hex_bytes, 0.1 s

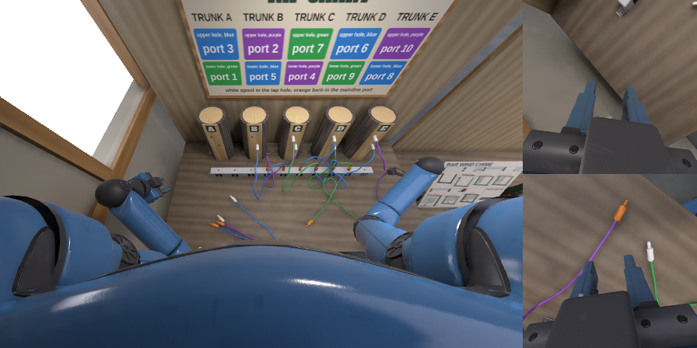R 594 737 244, 7 96 -28, -75 -14 -65, 36. L -381 618 278, -1 87 49, 53 42 -74, 36. Base. Head 0 62. Camera 1738, 0 88 47, 100 0 0

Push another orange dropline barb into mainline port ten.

84A8258557B18439439D18008008008008008009D6800800800800800
